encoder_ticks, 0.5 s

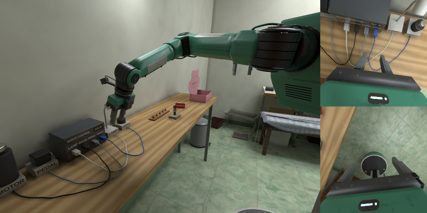R joints 95 30 -84 100 -85 98 -109, 571 -90 1109, 0 0 -100, 0 -100 0, 110. L joints 96 16 106 109 112 69 93, 318 732 958, 24 25 -94, 72 -70 0, 40. Torso joints 677. Base. Camera -331 712 1216, 92 -24 -30, -25 -97 0
3123,2385,1096,3182,1084,3160,804,110,3146,2233,3253,3294,3317,2832,3111,40,677,0,0,2048

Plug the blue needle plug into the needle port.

done
